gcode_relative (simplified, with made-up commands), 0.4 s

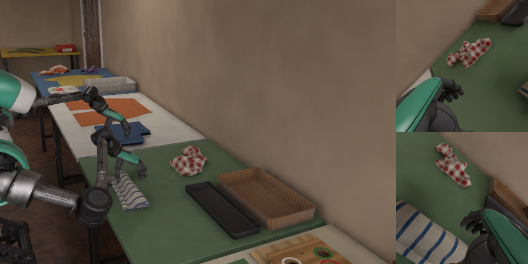R 548 -8 61, 0 1 -100, 100 -1 0, 72, tips 15 3 125, 21 90 125, 4 90 125, -13 91 121, -27 91 109. L 582 263 137, -1 1 -100, -98 18 1, 72, tips 15 -3 125, 21 -90 125, 4 -90 125, -13 -91 122, -28 -92 108. Base. Camera 104 -1391 768, 45 83 -33, 88 -47 3

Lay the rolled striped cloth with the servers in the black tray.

T1 G91 G1 X-1.9 Y-0.2 Z-37.4 A0.0 B0.0 C0.0 S72.8
T2 G91 G1 X0.0 Y0.0 Z0.0 A0.0 B0.0 C0.0 S71.8
